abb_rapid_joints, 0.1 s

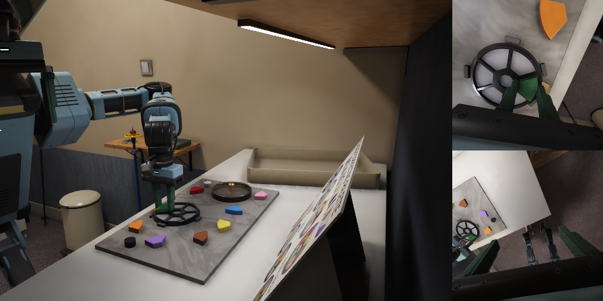R joints 154 5 -89 76 -59 101 -106, 464 27 1119, 0 0 -100, 0 -100 0, 110. L joints -24 98 43 128 85 -77 -32, 378 388 816, 1 0 -100, -97 -22 -1, 33. Torso joints 341. Base. Camera 1040 -140 1200, -61 75 -26, 78 63 -1
T_ROB_R: MoveAbsJ [154.4,5.3,-89.4,75.9,-58.8,100.8,-106.1], vmax, fine, tool0;
T_ROB_R: g_MoveTo 110.0;
T_ROB_L: MoveAbsJ [-24.0,98.3,43.4,128.5,85.3,-77.2,-31.7], vmax, fine, tool0;
T_ROB_L: g_MoveTo 33.5;
Set_torso [341.3];
Set_base [0.0,0.0,0.0];

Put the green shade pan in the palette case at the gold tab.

T_ROB_R: MoveAbsJ [154.4,5.2,-89.4,75.9,-58.8,100.8,-106.1], vmax, fine, tool0;
T_ROB_L: MoveAbsJ [-24.1,98.1,43.3,128.6,85.0,-77.0,-31.6], vmax, fine, tool0;
T_ROB_L: g_MoveTo 43.7;
Set_base [-0.3,0.1,0.0];
